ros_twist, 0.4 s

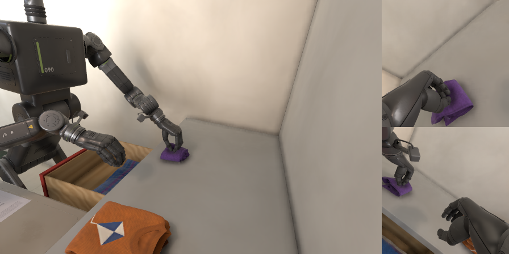R 441 -118 893, 39 20 -90, 88 20 43, 28, tips 15 25 124, 21 68 125, 4 68 125, -12 69 121, -28 71 109. L 532 137 841, 14 1 -99, -99 -9 -14, 2, tips 15 -39 124, 21 -56 125, 4 -55 125, -13 -51 122, -28 -52 109. Base. Camera 875 -593 1304, -32 86 -40, 92 38 9

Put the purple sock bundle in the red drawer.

right_twist: {linear: {x: -0.001, y: 0.000, z: 0.000}, angular: {x: 0.00, y: 0.00, z: 0.00}}
right_gripper: {position: 0.028}
right_thumb: {thumb_x: 0.000, thumb_y: 0.000, thumb_z: 0.000}
right_index: {index_x: 0.000, index_y: 0.000, index_z: 0.000}
right_middle: {middle_x: 0.000, middle_y: 0.000, middle_z: 0.000}
right_ring: {ring_x: 0.000, ring_y: 0.000, ring_z: 0.000}
right_little: {little_x: 0.000, little_y: 0.000, little_z: 0.000}
left_twist: {linear: {x: -0.071, y: -0.037, z: -0.002}, angular: {x: 0.00, y: 0.00, z: 0.00}}
left_gripper: {position: 0.003}
left_thumb: {thumb_x: 0.000, thumb_y: 0.000, thumb_z: 0.000}
left_index: {index_x: 0.000, index_y: 0.000, index_z: 0.000}
left_middle: {middle_x: 0.000, middle_y: 0.000, middle_z: 0.000}
left_ring: {ring_x: 0.000, ring_y: 0.000, ring_z: 0.000}
left_little: {little_x: 0.000, little_y: 0.000, little_z: 0.000}
cmd_vel: {linear: {x: 0.000, y: 0.000}, angular: {z: 0.000}}
